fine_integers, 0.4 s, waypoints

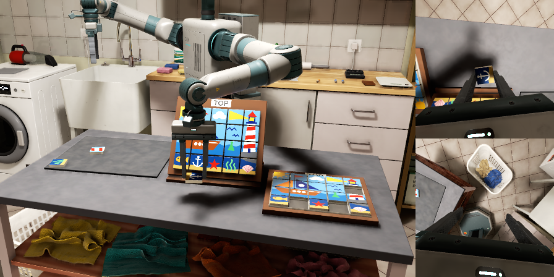R 508 -278 301, 0 0 -100, -36 -93 0, 128. L 492 658 77, 0 0 -100, 85 -53 0, 51. Base. Camera 1040 1654 610, -48 -81 -35, -86 51 0
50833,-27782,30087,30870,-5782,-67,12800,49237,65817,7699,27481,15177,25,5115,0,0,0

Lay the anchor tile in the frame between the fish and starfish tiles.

50837,-27790,30086,30882,-5784,-79,12800,40196,75588,7574,22659,21784,30,4508,1,-4,-1
